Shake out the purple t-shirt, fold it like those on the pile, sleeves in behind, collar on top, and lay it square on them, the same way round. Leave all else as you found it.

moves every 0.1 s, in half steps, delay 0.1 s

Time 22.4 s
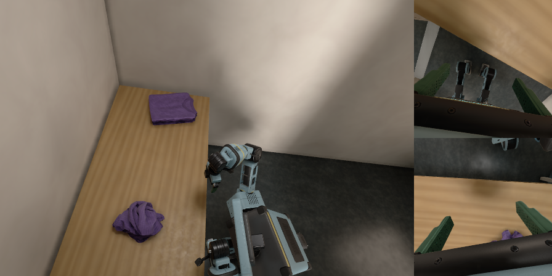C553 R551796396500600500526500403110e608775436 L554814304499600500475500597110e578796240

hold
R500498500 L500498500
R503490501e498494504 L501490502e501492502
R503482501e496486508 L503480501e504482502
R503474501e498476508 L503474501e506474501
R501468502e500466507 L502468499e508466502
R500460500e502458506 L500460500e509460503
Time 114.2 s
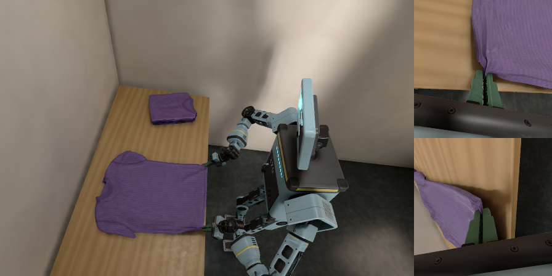C553 R553847450433574493574567508003e621788521 L550846348434574512517500599004e614784272

R543518496 L542518494
R543516496e517502503 L542518494
R541516497 L543516496
R532512498 L534512497
R525510498 L525510498
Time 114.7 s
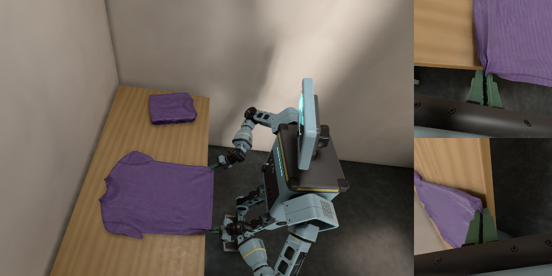C553 R564851449433574493574567508003e626790522 L561851346434574512517500599004e621785270

R513504498
L504500499
hold
L500500500
hold
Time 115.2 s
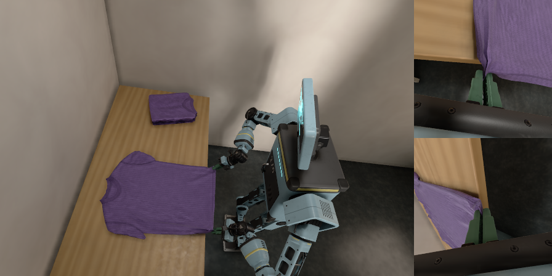C553 R567852449433574493574567508003e628791522 L564852346434574512517500599004e622786270

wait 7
R500500500500500500540 L500502500500500500540
R500500500500500500540 L500502500500500500540
R500500500499500498540 L500500500500500500538
R500500500499500498529
hold
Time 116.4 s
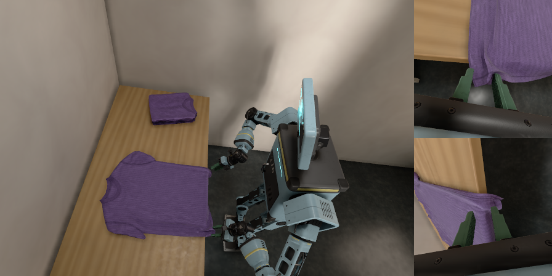C553 R567852449434574493574567508036e628791522 L564852346434574512517500599041e622786270

hold
hold
hold
R506498501 L506498498
R517496501 L518496498
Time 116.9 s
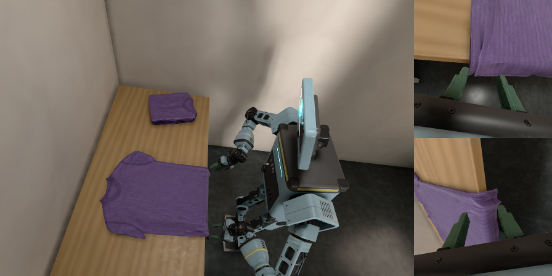C553 R567852449434575493574567508051e628791522 L564852346434574512517500599050e622786270

R531492499 L531492499e506494491
R539488498 L538488499
R539488498 L538486499
R529488500 L531488499
R519494500 L519492500
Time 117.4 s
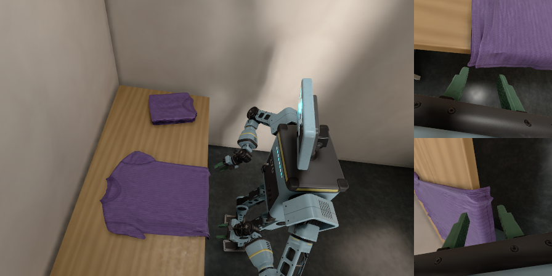C553 R575850448434574492574567508051e631791524 L572849346434574511517500599050e625784268

hold
R500500500 L500500500
R500500500
hold
hold
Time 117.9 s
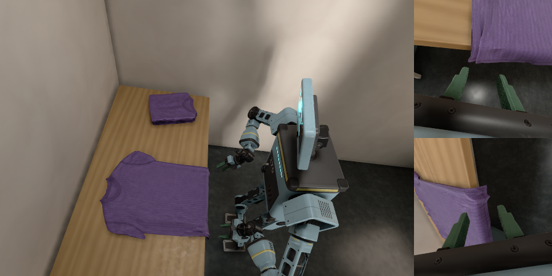C553 R577849448434575492574567508051e633790525 L574848346434574512517500599050e626784267

B499497500
B496492500
B493485500
B491479500
L502498503 B489474500
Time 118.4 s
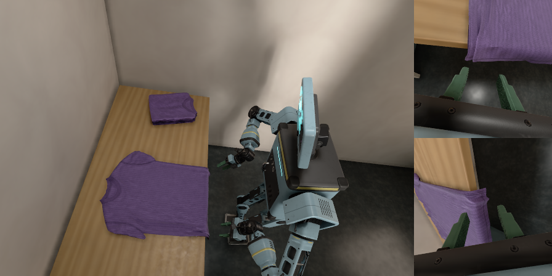C553 R579849451434575493574567508051e634791528 L575849349434574512517500599050e628784270

B487470500
B486467500
B485466500
B486467500
B487470500
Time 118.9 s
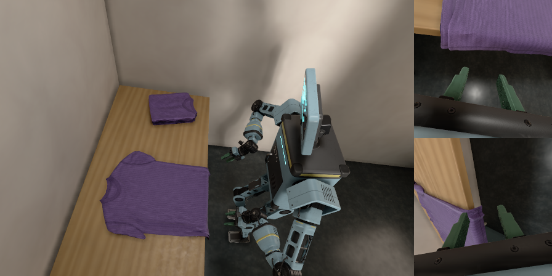C553 R587849468434575493574567508051e642790544 L583848366434574512517500599050e636784287

B488473500
B490477500
B493483500
B495490500
B498496500
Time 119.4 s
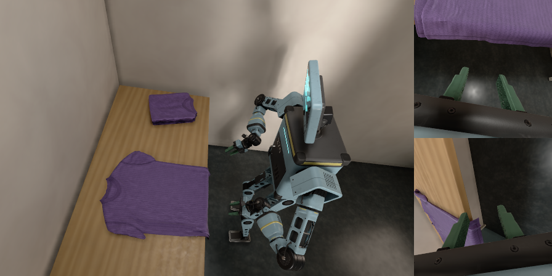C553 R593849482434574492574567508051e649790558 L590848380434574511517500599050e642784301

hold
hold
hold
hold
L499500510496504505526
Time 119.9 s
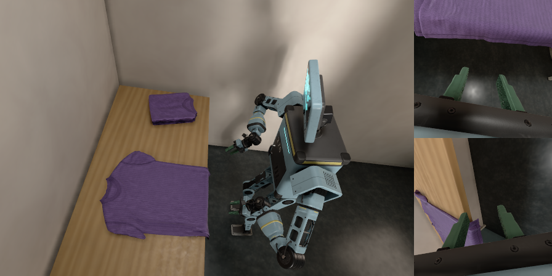C553 R594849483434575493574567508051e649790559 L590848380434574512517500599050e643784302

L496502519491508508500
L495506532486514512500
L492506539482518517500
L491508544480520518500
L491508544479520519500
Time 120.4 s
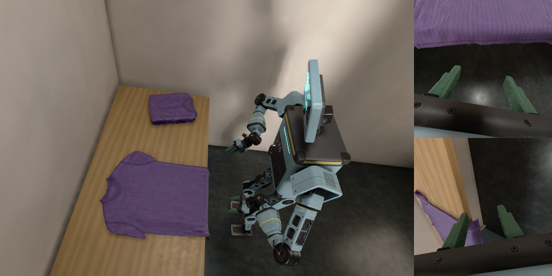C553 R594849483434575493574567508051e649790559 L589849387429569511526512596076e641790307

L489506545480520520500
L488508544480520518500e481526536
L488508544480518518500e478524536
L488506544480518518500e481524536
L489508545482520517500e483522535
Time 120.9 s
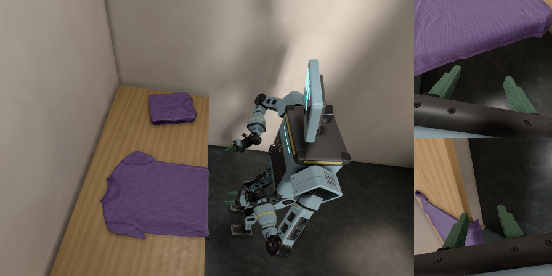C553 R594849483434574493574567508051e649790559 L586851399419558513539536585076e636799318

L486508545483520518500e483518535
L486508545480520518500
L486508545480520518500
L487510542480518518500
L485510543479514519500
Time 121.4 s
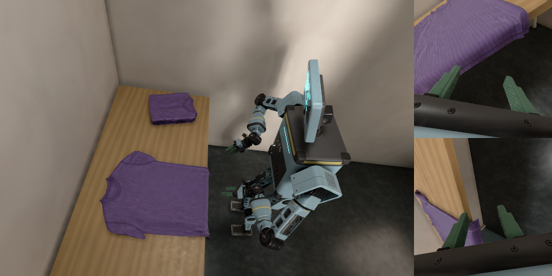C553 R594849483434575493574567508051e649790559 L583854412413546519546557568076e632804328

L485508543477512520500
L485508543475510521500e482516553
L484508541475506521500e481514555
L481510541477506520500
L480510542476508518500
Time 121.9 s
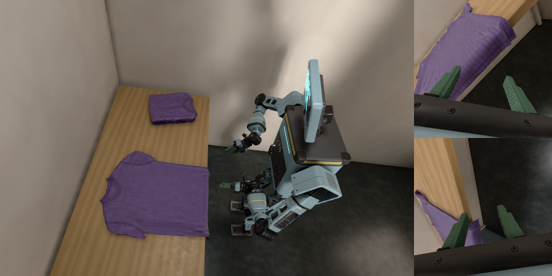C553 R594849483434575493574567508051e649790559 L578856424408533519538579548076e627809341

L480510542474508519500
L480510542475506521500
L480510542475506521500
L478510543475508521500
L476512544475508521500
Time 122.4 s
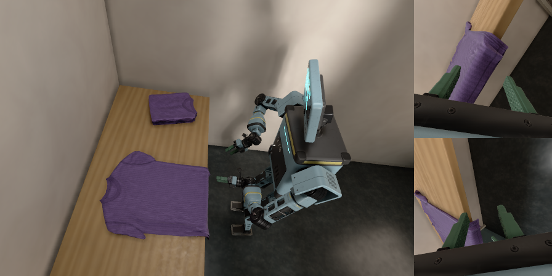C553 R594849483434575493574567508051e649790559 L573859436404518519523594525076e625812356

L476512544476508518500e489500560
L478510543476508518500
L481508534481506515500
L488506525486504512500
L493502512
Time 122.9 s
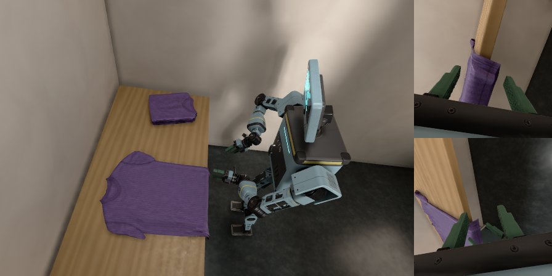C553 R594849483434575493574567508051e649790559 L566861447403505523506600502076e623813372

L499502503498500501500
hold
L500500500
hold
L496500501
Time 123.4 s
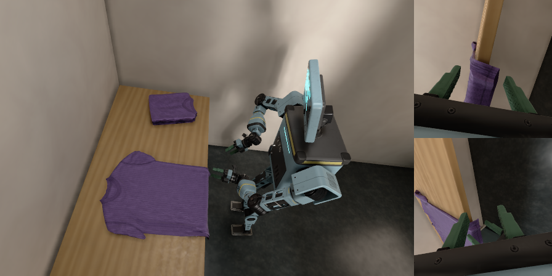C553 R594849483434575492574567508051e649790559 L565862449403503524503600499076e623813375

L491502501
L485504503
L481504503
L481502503
L479502502
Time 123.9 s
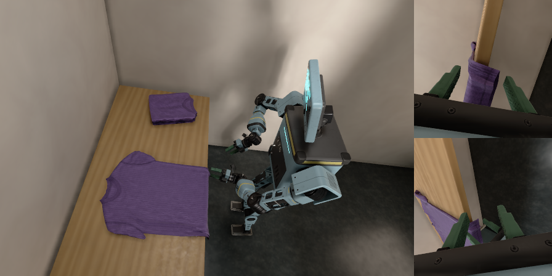C553 R594849483434575493574567508051e649790559 L562862449403503524503600499076e623812376

L479502504
L477500505
L477500505
L477500505
L479500504
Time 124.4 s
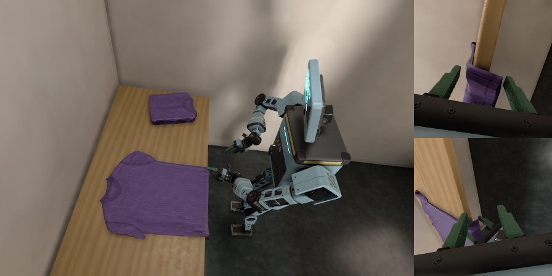C553 R594849483434575493574567508051e649790559 L556863451403503524503600499076e621811379

L482500502
L487496502
L492490503
L497486502
L502484499
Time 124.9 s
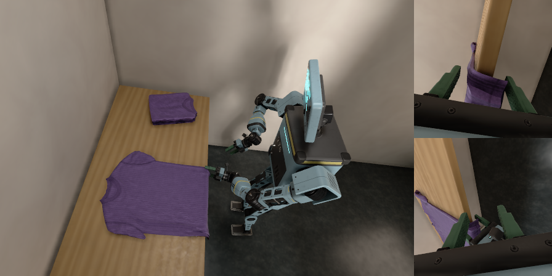C553 R594849483434575492574567508051e649790559 L552861451403503524503600499076e620810381

L511486498
L518490498
L522492500e497500488
L522494500e496500491
L519494500
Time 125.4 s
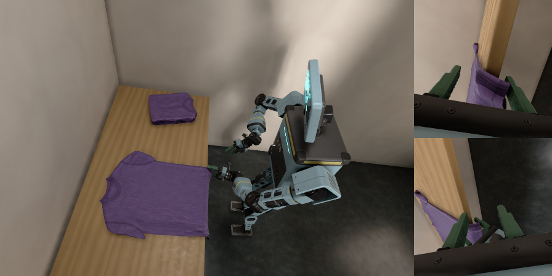C553 R594849483434575492574567508051e649790559 L556858451403503524503600499076e619810377

L519494500
L516490499
L516488499
L512488500
L507492500
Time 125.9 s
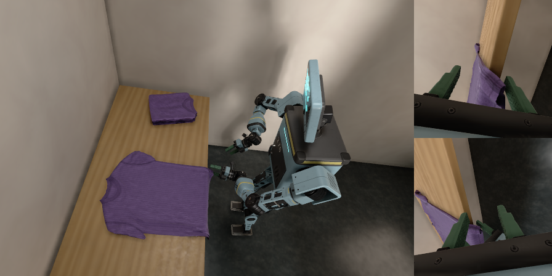C553 R594849483434575492574567508051e649791559 L561855451403503524503600499076e619810374

L503496501
hold
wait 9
L500506500500500500460
L501512502500500500460
L501514502500500500460
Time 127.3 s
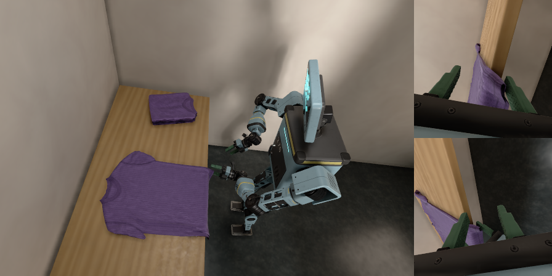C553 R594849483434575492574567508051e649791559 L561855451403503524503600499074e619810373

L500514500500500500460
L500512500500500500460
L500508500500500500470
hold
hold
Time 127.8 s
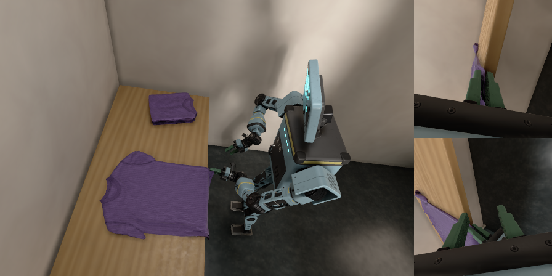C553 R594849483434575492574567508051e649791559 L561858451403503524503600499003e621811376

hold
hold
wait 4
L498488501507500496500
L496474501513498491500
L489458502521498488500
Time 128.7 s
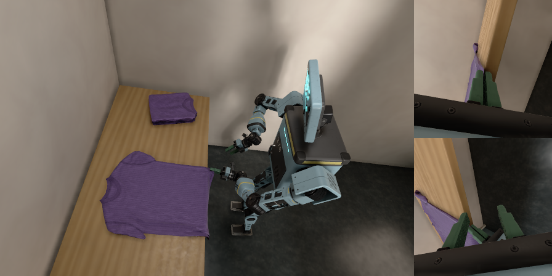C553 R594849483434575492574567508051e649791559 L561857451403505524505600503003e620811375

L488448503526498485500
L486446504530496483500e478484474
L486448504530496483500
L483448504528496484500
L483448504528494484500
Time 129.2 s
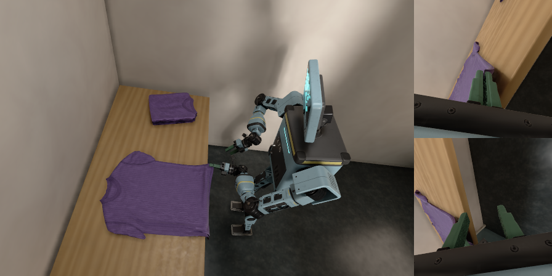C553 R594849483434575492574567508051e649790559 L558843452404513523520594528003e616808368

L482450502528492484500
L483450504531492485500
L482450505531492485500e488490496
L481452503528492484500
L479452504528492484500
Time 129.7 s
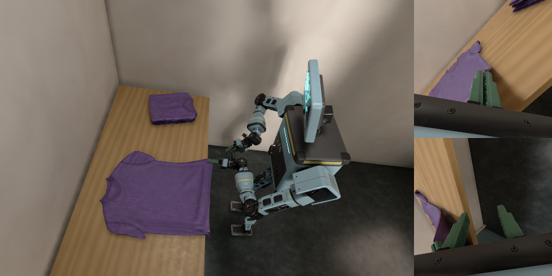C553 R594849483434575492574567508051e649791559 L553828453405522521530579554003e613806365

L480454506530492483500
L480454506528492484500
L479454504528492484500
L477454505528492484500
L478456507528492484500e487488509
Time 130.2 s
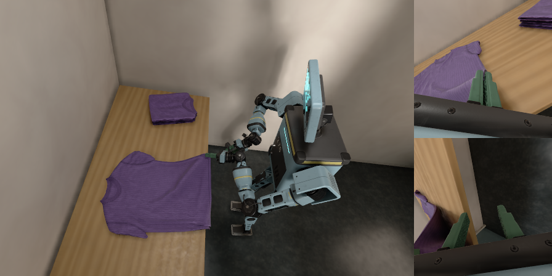C553 R594849483434575492574567508051e649791559 L547816454408532522536555575003e611804366

L477456505528492484500
L474456505528492484500
L476458506530492483500
L476460506528492484500
L480468506523494487500
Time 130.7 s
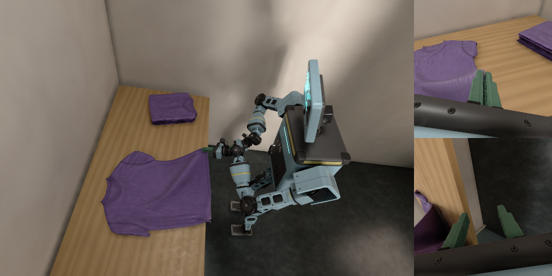C553 R594849483434575492574567508051e649790559 L540804456412540525537527589003e608802369

L485478503516496492500
L492486503509498496500
L498496501
hold
hold
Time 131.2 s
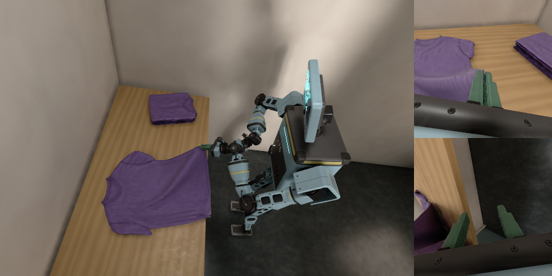C553 R594849483434575492574567508051e649790559 L538799457413542526536515592003e607801371

hold
B500502500
B500505500
B500509500
B500513500
B500516500
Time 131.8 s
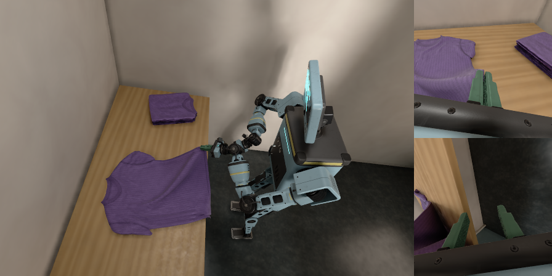C553 R594849481434575492574567508051e649790557 L538800455413542526536516592003e607801369

B500520500
B500524500
B500527500
B500529500
B500532500
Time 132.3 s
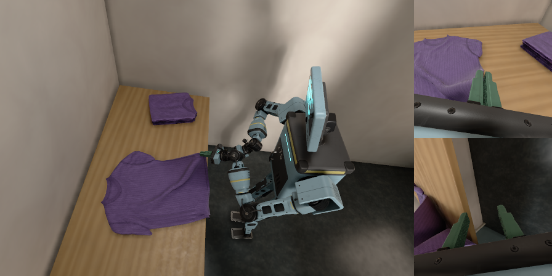C553 R593849469434575492574567508051e649790545 L537800443413542526536516592003e607801357

B500534500
B500535500
B500536500
B500537500
B500537500
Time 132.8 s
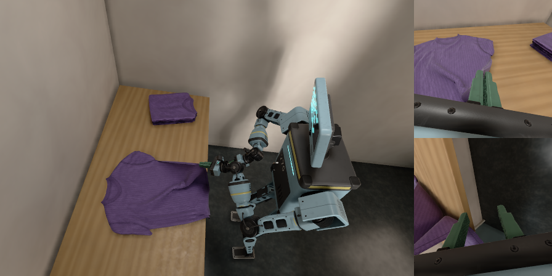C553 R593849450434575492574567508051e648790526 L537800424413542526536516592003e606801338

B500537500
B500537500
B500536500
B500534500
B500531500
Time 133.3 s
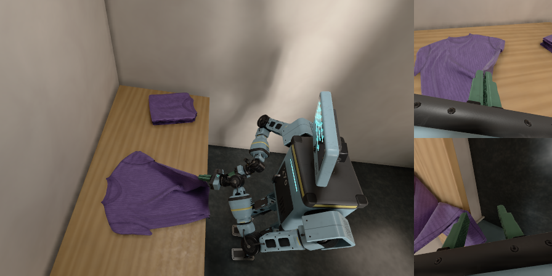C553 R592849430434575493574567508051e647790506 L536800403413542526536516592003e605801318

B500529500
B500527500
B500524500
B500520500
B500516500
